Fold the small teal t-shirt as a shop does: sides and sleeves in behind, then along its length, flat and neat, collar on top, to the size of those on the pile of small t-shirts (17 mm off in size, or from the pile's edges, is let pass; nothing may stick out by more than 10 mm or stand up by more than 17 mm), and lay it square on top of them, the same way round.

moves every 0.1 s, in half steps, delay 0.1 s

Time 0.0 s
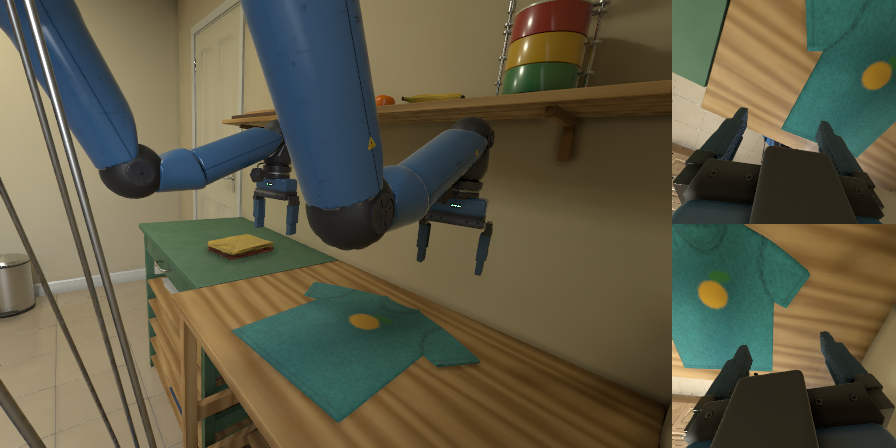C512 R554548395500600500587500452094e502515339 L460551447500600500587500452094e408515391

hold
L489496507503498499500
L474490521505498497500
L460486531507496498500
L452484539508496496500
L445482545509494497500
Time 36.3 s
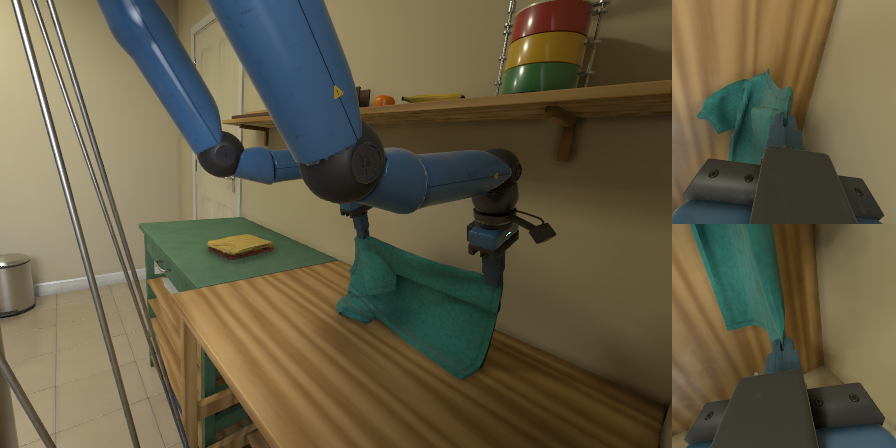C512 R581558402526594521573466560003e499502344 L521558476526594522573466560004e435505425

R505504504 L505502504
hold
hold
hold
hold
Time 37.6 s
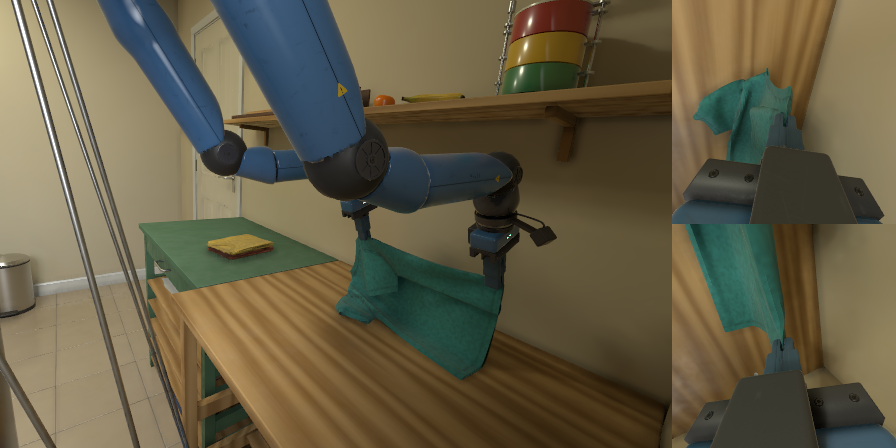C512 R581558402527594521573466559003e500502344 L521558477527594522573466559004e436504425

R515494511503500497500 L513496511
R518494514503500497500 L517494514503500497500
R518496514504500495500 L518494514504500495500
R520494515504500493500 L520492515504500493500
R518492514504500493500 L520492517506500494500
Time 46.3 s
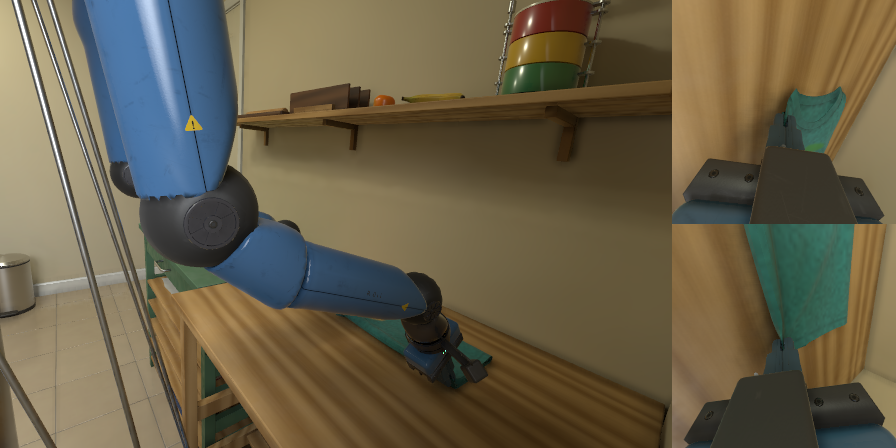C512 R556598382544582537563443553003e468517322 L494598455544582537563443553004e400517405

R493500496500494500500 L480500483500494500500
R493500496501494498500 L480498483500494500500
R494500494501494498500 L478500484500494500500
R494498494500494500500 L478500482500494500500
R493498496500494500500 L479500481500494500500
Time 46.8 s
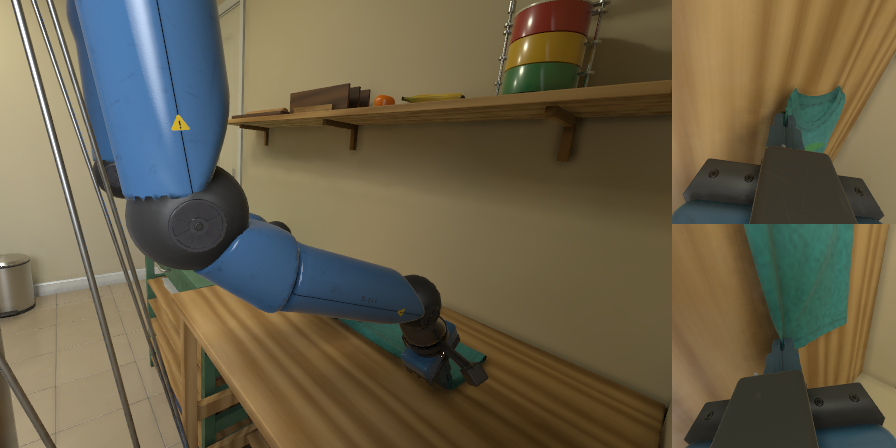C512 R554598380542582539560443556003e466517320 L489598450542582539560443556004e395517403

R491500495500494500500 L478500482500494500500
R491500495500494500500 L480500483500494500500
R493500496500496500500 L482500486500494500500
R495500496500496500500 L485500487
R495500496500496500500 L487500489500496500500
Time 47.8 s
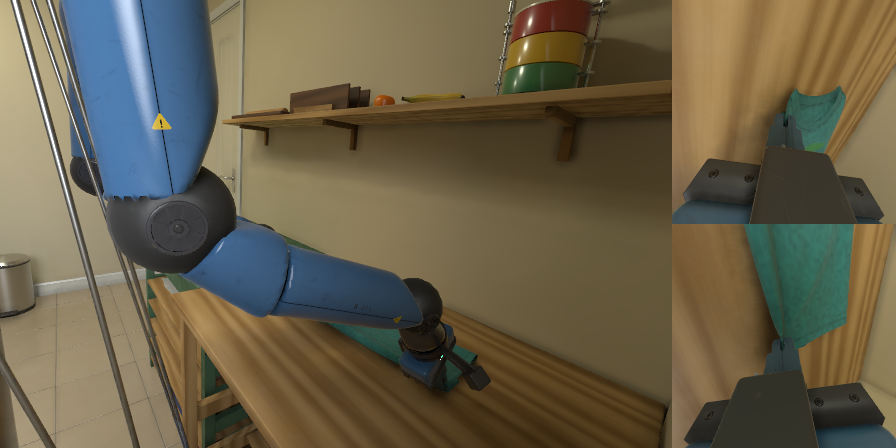C512 R551598379539582542556443560003e465517319 L482598444539582542556443560004e388517401

hold
L498498499
hold
hold
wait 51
R500498500 L501498503
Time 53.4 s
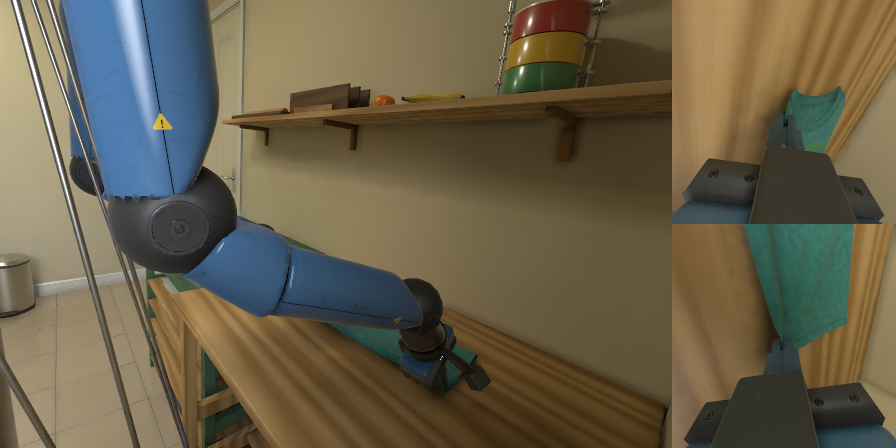C512 R551598379539582542556443560003e465517319 L481598444539582542556443560004e388517401

R506488506 L506488508
R512476514 L513476513
R518470521 L519470519
R522468522497500501500 L522468524497498501500
R525464525497500503500 L525464527497498503500
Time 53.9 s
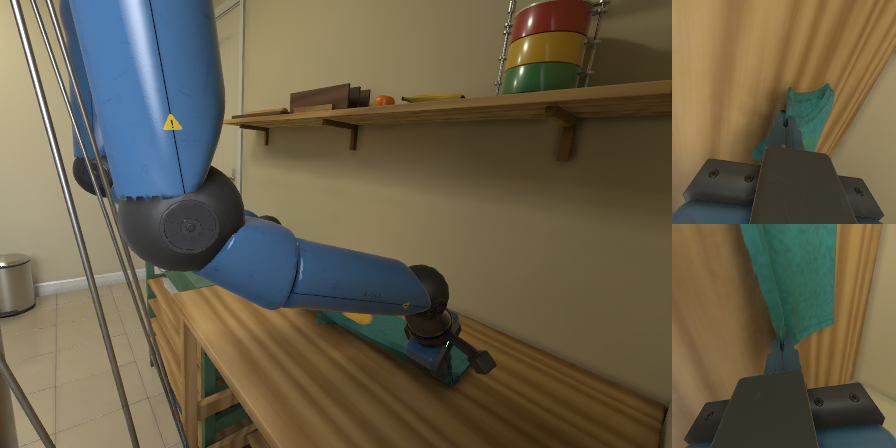C512 R555592383539583541556444560003e467517321 L485592448539582541556443560004e390517401

R527462528497500503500 L527464528497500503500
R526464530495500503500 L528462530497500503500
R528462530495500503500 L526462530496500505500
R528460530496500505500 L528462530497500503500
R526462530 L528462530497500503500
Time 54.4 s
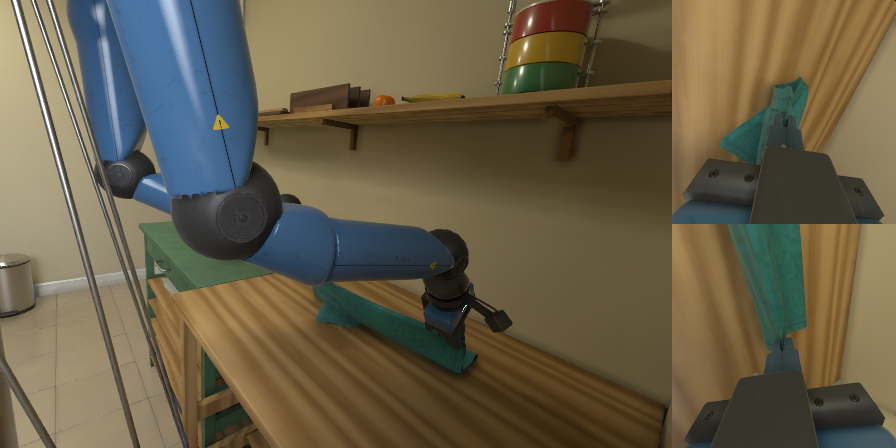C512 R563582391536585538558448562003e476515327 L493582456536585538558447562004e399517404

R526462530497498503500 L527462528497498503500
R529462528497498503500 L527460528497498503500
R527462528497500503500 L526462530497500503500
R524464525497500503500 L525464527497500503500
R522464524495500503500 L524464525497500503500
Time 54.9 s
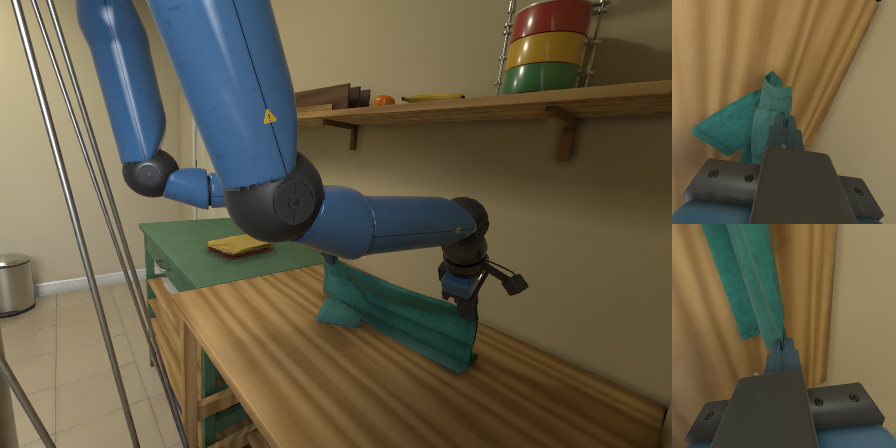C512 R570571399533587536559451564003e485512333 L500571464533587536560451564004e408516409

R522466524 L522464524497500501500
R520466521497500501500 L520466521497500501500
R519468519497500503500 L517468518497500503500
R516470516 L514470515
R513470513 L512472514
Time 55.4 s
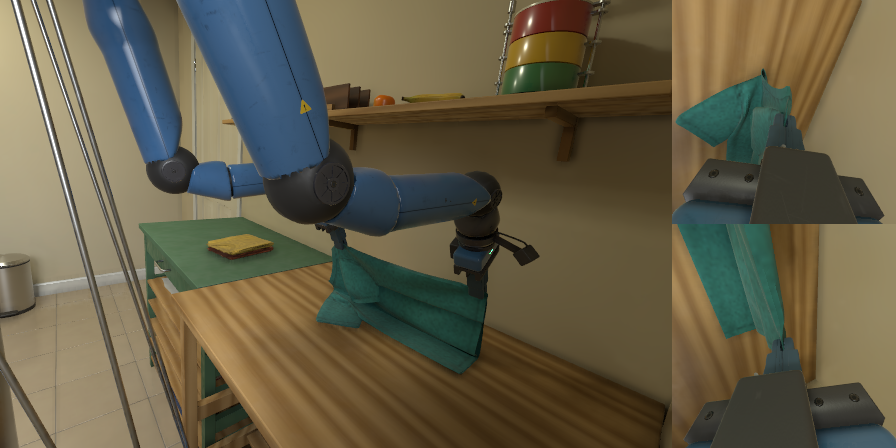C512 R575562404531589533561455565003e492508339 L505562470531589533561454565004e416514414

R510472509 L510474509
R506474508 L506474506
R503476505 L504476506
R503478503 L503480503
L502488501
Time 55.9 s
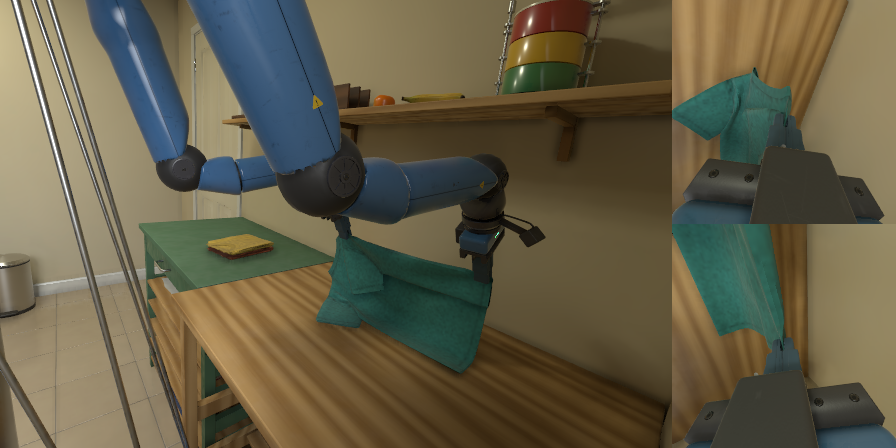C512 R577556406531589533561455565003e494506341 L507556472531589534561454565004e419513415

R500496500
hold
hold
L498498499
hold
hold
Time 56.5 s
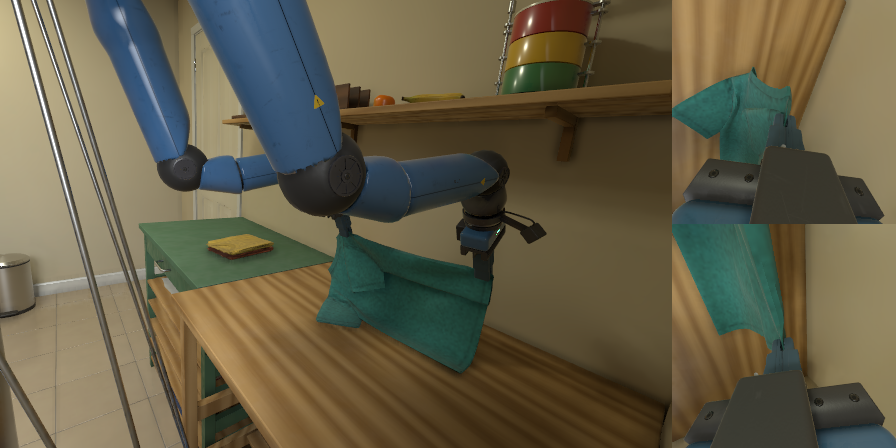C512 R577555406531589533561454565003e494506341 L507555472531589534561454565004e419513415

hold
hold
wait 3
R495504496 L494506494498498499500
R490510491500498500500 L487512487
R489516488 L484514484500498500500
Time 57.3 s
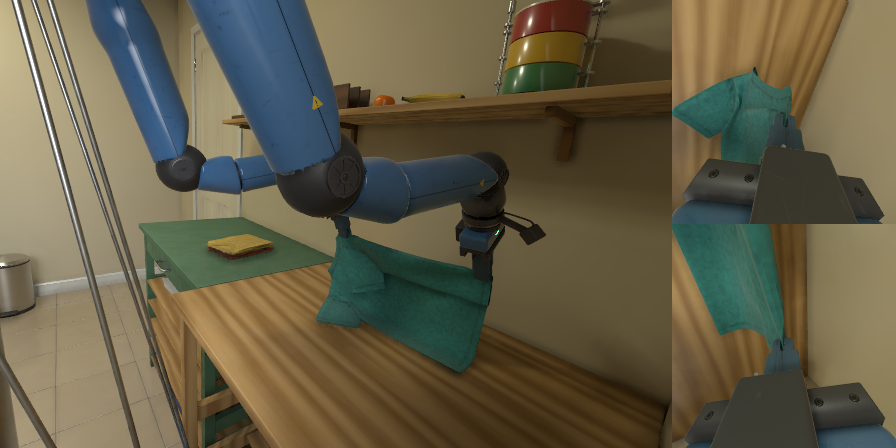C512 R576557406531589533560455566003e493507340 L506557470531589533560455566004e417514414

R488518486 L484516484
R486520485501498498500 L486518485503498499500
R488520486 L486522485
R488520486503500499500 L484522484501500498500
R486520485 L484522484501500498500
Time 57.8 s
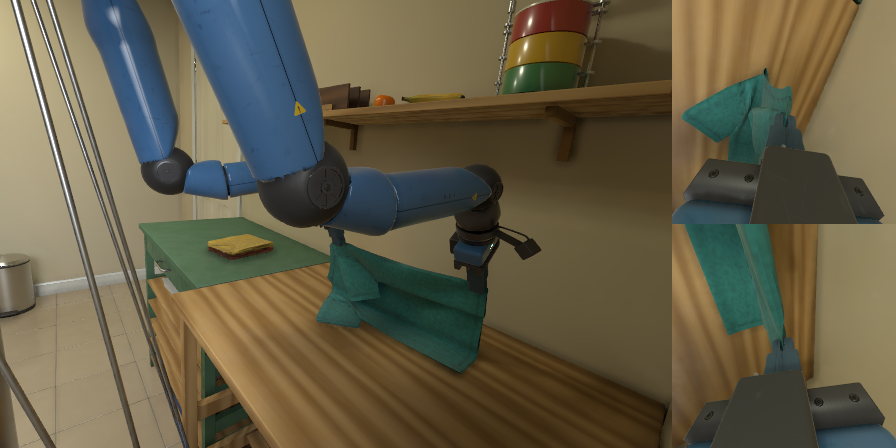C512 R573562402532588535559453566003e488510336 L502562466531588534559453566004e412515411

R484522484 L485520482
R484522484 L483520482
R483522482501498498500 L483522482
R483522482 L483524482503500499500
R482522484 L483524482
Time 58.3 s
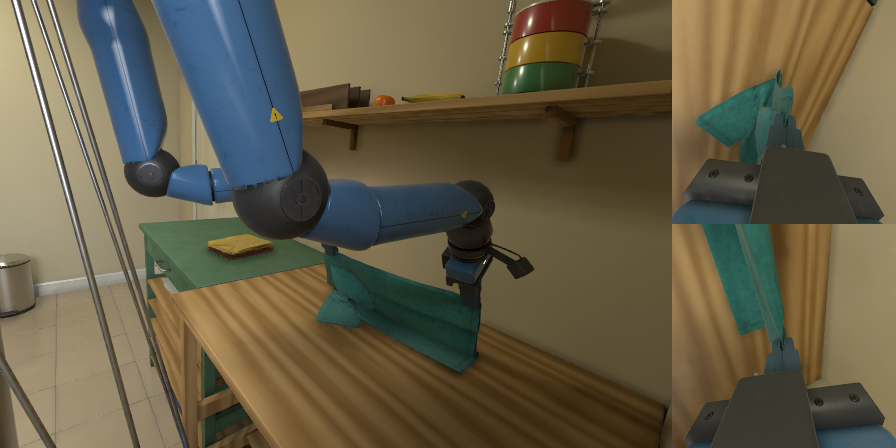C512 R569568397532588535558452566003e483512332 L498568461532588536559452565004e406517408

R483524482 L481524481
R483524482503500499500 L481524481
R482524479 L481524481501498498500
R480526479501500498500 L482524479
R480526479501500498500 L480526479503500499500
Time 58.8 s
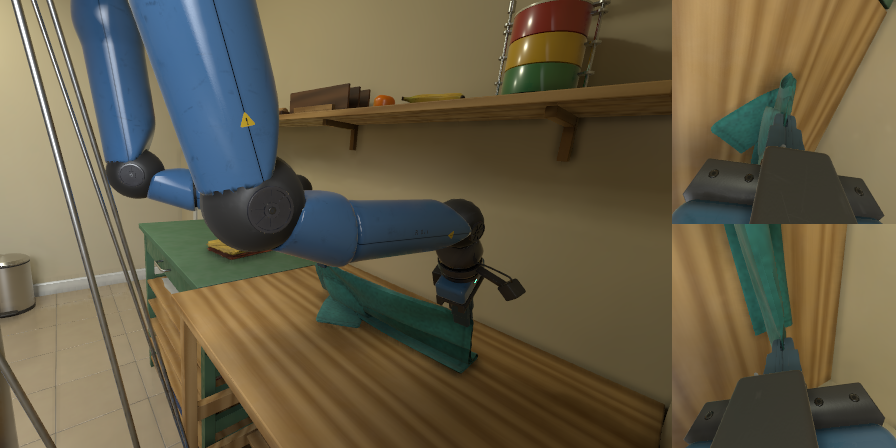C512 R564575392533587536558451565003e477514328 L493575456533587536558451565004e400517405

R480526479 L480526479
R482524479503500499500 L480526479501500498500
R482524479 L481524481501500496500
R482524479501500496500 L481524481
R481524481 L481524481503500499500
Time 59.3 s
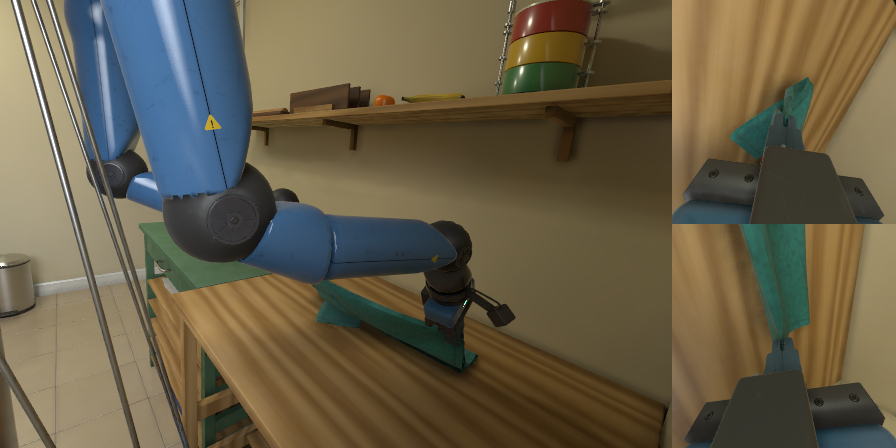C512 R558583386534586538557449564003e471516323 L487582450534586538557449564004e393517402

R483522482503500499500 L481524481503500499500
R483522482503500499500 L483522482
R483522482 L485520482501500496500
R483522482503500499500 L483520482
R485520482503500497500 L483520482503500499500
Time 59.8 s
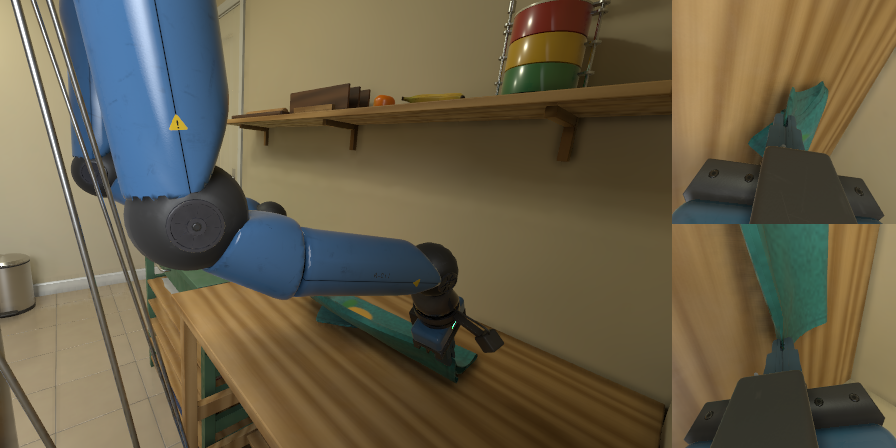C512 R554589381535585540557447563003e466517320 L483589445536585539556447563004e387517401

R484520484 L484520484503500499500
R484518484501500498500 L484520484
R486518485501500498500 L488516486501498496500
R488516486503500497500 L487516487
R489512488 L487514487503500499500
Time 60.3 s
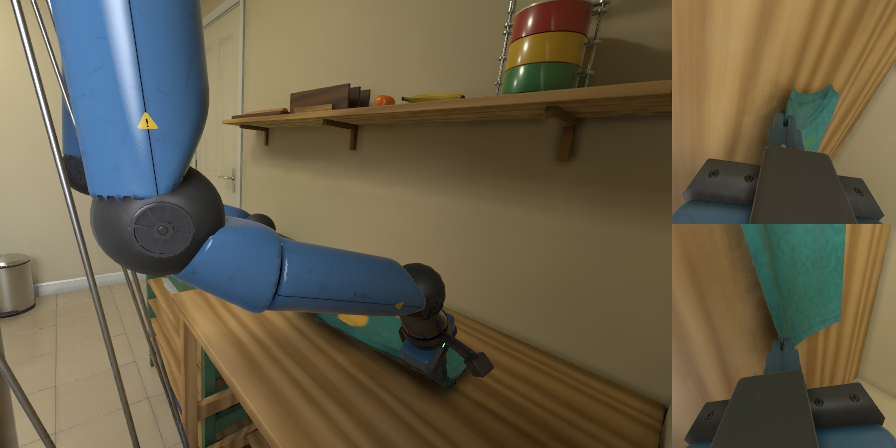C512 R550594377538583541556444562003e462517317 L479594441537583541555444562004e384517400

R489512490 L489512488
R490512491501498498500 L490510491503500499500
R492510491 L490510491
R492508491 L489508488501498498500
R492506491 L487508487
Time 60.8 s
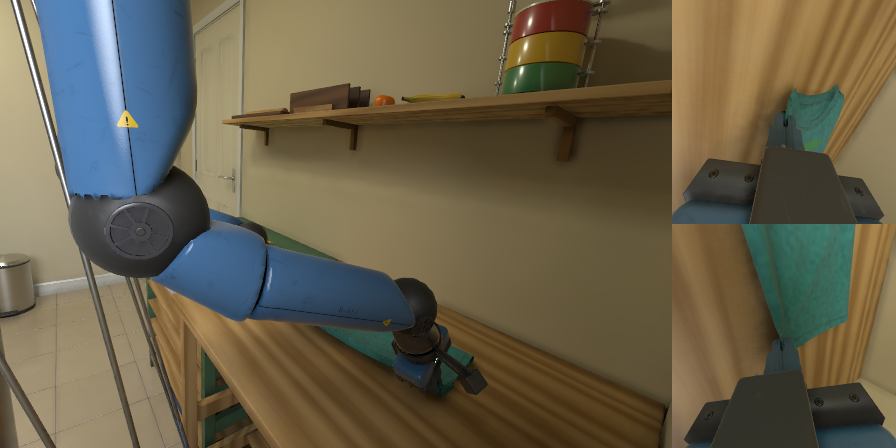C512 R547597374538582542554443562003e459517316 L476597438538582543554443561004e381516400

R492506491502498501500 L487506487500498500500
R492504493 L487502487500498500500
R492502493500498500500 L489500488
R492500493499496497500 L489500488500496500500
R494498494 L487500487
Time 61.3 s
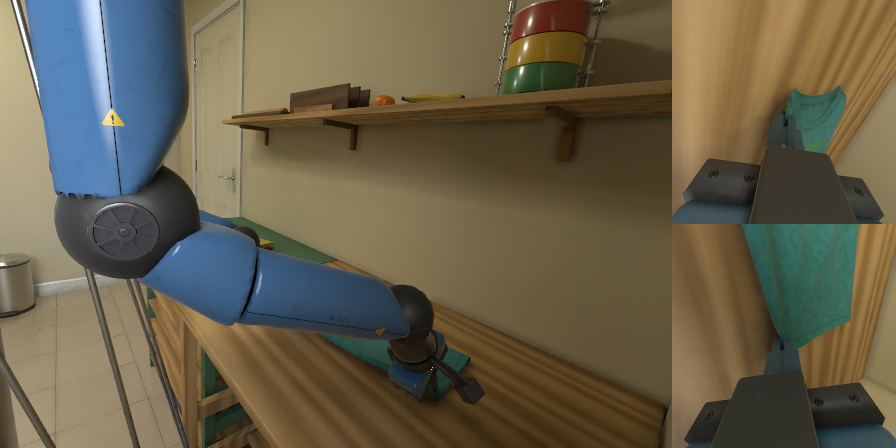C512 R545598372537582543553443563003e457517315 L473598434537582544553443562004e379516401

R496498494500498500500 L487500487500496500500
R497500495500496500500 L487500487
R497500497500496500500 L489500488500498500500
L494500492500498500500
hold
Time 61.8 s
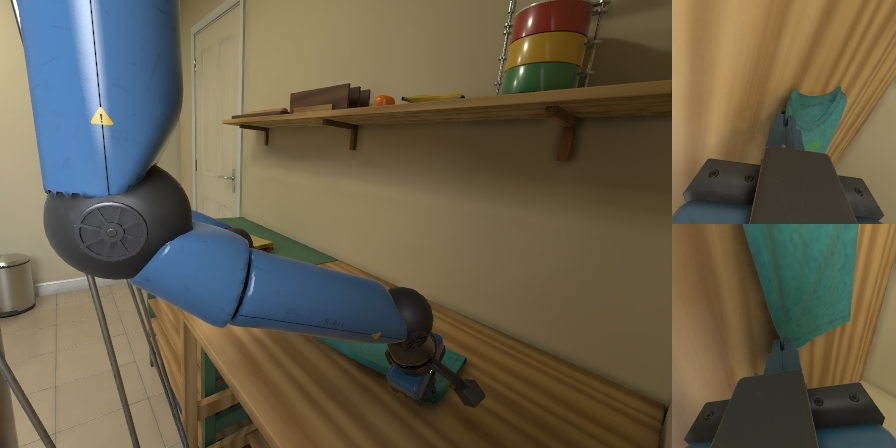C512 R544598371536582544551443564003e456517315 L470598431536582545552443563004e376515402

hold
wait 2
R499498497500500500511 L500498500500500500510
R499496497500500500523 L499494497500500500522
R497492497 L497492497
R497490497 L497492497
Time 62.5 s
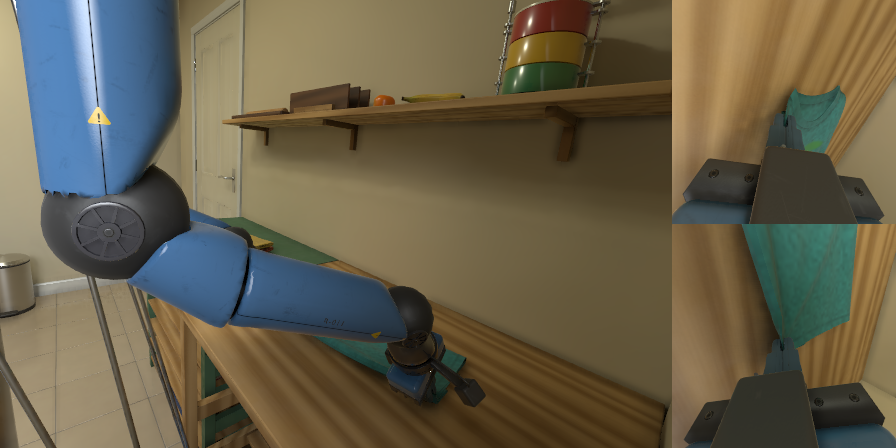C512 R544597371536582544552443564009e456517314 L470597431536582545552443564009e376515402

R494490494 L494490494
R493488489500500500506 L491488489500500500506
R487482483497500503500 L487482483497500503500
R483476480494500506506 L483476480492500504506
R482470479489498509500 L482470479489500509500
